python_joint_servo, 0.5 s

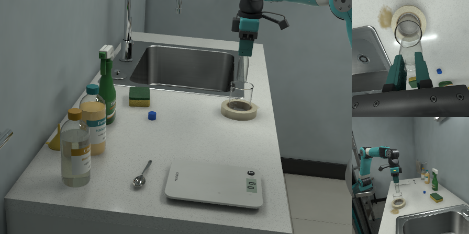R joints 43 26 76 -1 78 -42, 596 -436 206, 0 0 -100, 0 100 0, 18. Torso joints 634. Camera 670 1034 647, 7 -90 -42, -99 -11 7
arm.servo_j([0.745, 0.454, 1.327, -0.010, 1.361, -0.737])
arm.gripper.move(0.018)
torso.move(0.634)

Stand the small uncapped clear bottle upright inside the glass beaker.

arm.servo_j([0.754, 0.455, 1.343, 0.000, 1.344, -0.755])
arm.gripper.move(0.014)
